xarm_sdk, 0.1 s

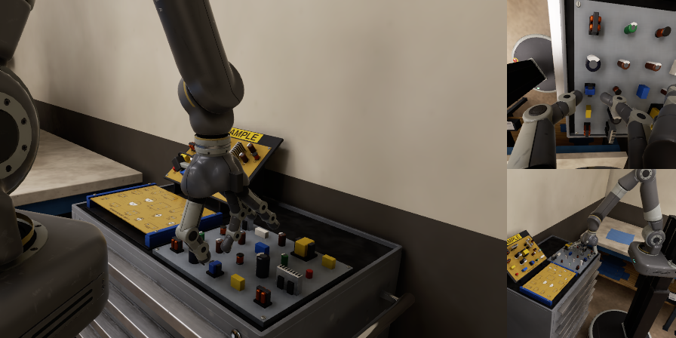R 440 -103 55, 6 -4 -100, 88 -47 7, 30, tips 0 -28 176, 30 125 156, 0 26 178, -30 125 157. Base. Camera -177 -329 378, 93 25 -26, 27 -96 5
arm.set_servo_cartesian([440.4, -102.7, 55.2, 176.2, 0.3, 62.1])
arm.set_gripper_position(169)
arm.move_thumb(0.0, -27.7, 176.0)
arm.move_index(30.3, 125.2, 156.5)
arm.move_middle(0.0, 25.8, 178.1)
arm.move_ring(-30.3, 124.5, 156.8)
base.move(0.0, 0.0, 0.0)

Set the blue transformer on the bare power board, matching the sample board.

arm.set_servo_cartesian([438.8, -104.1, 49.1, 175.8, 0.0, 61.1])
arm.set_gripper_position(172)
arm.move_thumb(0.0, -28.0, 176.5)
arm.move_index(30.3, 125.6, 156.7)
arm.move_middle(0.0, 25.6, 178.0)
arm.move_ring(-30.3, 124.6, 156.7)
base.move(0.1, 0.0, 0.0)
